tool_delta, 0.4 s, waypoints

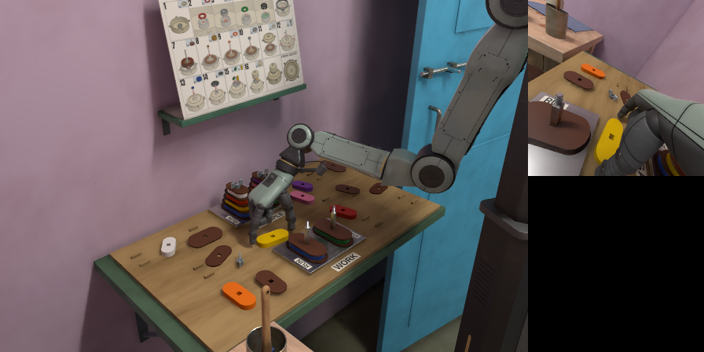R 8 737 1093, 5 99 -9, -86 0 -52, 70, tips 20 -5 149, 19 116 150, 8 52 89, -13 48 79. Base. Camera 777, -1 46 89, 100 2 0

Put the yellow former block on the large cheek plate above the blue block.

R498499511500500500478t500509500i500492500m500500500r500500500 B500500500
